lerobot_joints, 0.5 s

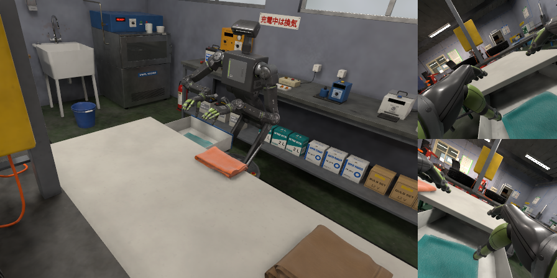R joints 36 38 -76 125 -29 -68 91, 462 -49 871, 59 26 -77, 79 2 61, 96, tips 15 -12 123, 21 104 125, 4 106 125, -12 107 122, -28 104 102. L joints -5 18 -24 128 -17 -45 40, 463 110 874, 61 -22 -77, -79 -1 -62, 96, tips 15 12 123, 21 -104 125, 4 -106 125, -13 -107 122, -28 -101 104. Torso joints 396. Base. Camera 1558 1140 1549, -65 -60 -47, -71 70 8
{"right_j1.pos": 36.0, "right_j2.pos": 38.1, "right_j3.pos": -75.9, "right_j4.pos": 124.5, "right_j5.pos": -28.9, "right_j6.pos": -68.3, "right_j7.pos": 90.6, "right_grip.pos": 100, "right_thumb_x.pos": 14.9, "right_thumb_y.pos": -12.4, "right_thumb_z.pos": 122.9, "right_index_x.pos": 21.3, "right_index_y.pos": 104.1, "right_index_z.pos": 124.8, "right_middle_x.pos": 4.4, "right_middle_y.pos": 106.2, "right_middle_z.pos": 125.2, "right_ring_x.pos": -12.1, "right_ring_y.pos": 107.0, "right_ring_z.pos": 122.0, "right_little_x.pos": -28.3, "right_little_y.pos": 104.4, "right_little_z.pos": 102.2, "left_j1.pos": -5.0, "left_j2.pos": 17.7, "left_j3.pos": -23.6, "left_j4.pos": 128.2, "left_j5.pos": -16.5, "left_j6.pos": -45.1, "left_j7.pos": 40.3, "left_grip.pos": 100, "left_thumb_x.pos": 14.8, "left_thumb_y.pos": 12.1, "left_thumb_z.pos": 122.8, "left_index_x.pos": 21.5, "left_index_y.pos": -104.2, "left_index_z.pos": 124.8, "left_middle_x.pos": 3.6, "left_middle_y.pos": -106.4, "left_middle_z.pos": 125.2, "left_ring_x.pos": -13.0, "left_ring_y.pos": -107.2, "left_ring_z.pos": 121.6, "left_little_x.pos": -27.6, "left_little_y.pos": -101.0, "left_little_z.pos": 104.1, "t1.pos": 396.0, "forward.pos": 0.0, "left.pos": 0.0, "turn_left.pos": 0.0}

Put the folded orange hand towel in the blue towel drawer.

{"right_j1.pos": 36.1, "right_j2.pos": 37.6, "right_j3.pos": -76.0, "right_j4.pos": 124.4, "right_j5.pos": -28.9, "right_j6.pos": -68.7, "right_j7.pos": 90.2, "right_grip.pos": 100, "right_thumb_x.pos": 14.8, "right_thumb_y.pos": -12.5, "right_thumb_z.pos": 123.4, "right_index_x.pos": 21.3, "right_index_y.pos": 105.9, "right_index_z.pos": 124.5, "right_middle_x.pos": 4.4, "right_middle_y.pos": 106.4, "right_middle_z.pos": 125.1, "right_ring_x.pos": -12.0, "right_ring_y.pos": 107.0, "right_ring_z.pos": 122.0, "right_little_x.pos": -28.2, "right_little_y.pos": 104.6, "right_little_z.pos": 102.3, "left_j1.pos": -5.2, "left_j2.pos": 18.2, "left_j3.pos": -23.2, "left_j4.pos": 128.2, "left_j5.pos": -16.1, "left_j6.pos": -44.7, "left_j7.pos": 40.5, "left_grip.pos": 100, "left_thumb_x.pos": 14.8, "left_thumb_y.pos": 12.4, "left_thumb_z.pos": 123.5, "left_index_x.pos": 21.5, "left_index_y.pos": -106.2, "left_index_z.pos": 124.5, "left_middle_x.pos": 3.6, "left_middle_y.pos": -106.6, "left_middle_z.pos": 125.2, "left_ring_x.pos": -12.9, "left_ring_y.pos": -107.2, "left_ring_z.pos": 121.6, "left_little_x.pos": -28.4, "left_little_y.pos": -104.2, "left_little_z.pos": 101.9, "t1.pos": 396.0, "forward.pos": -1.3, "left.pos": 63.4, "turn_left.pos": -0.3}
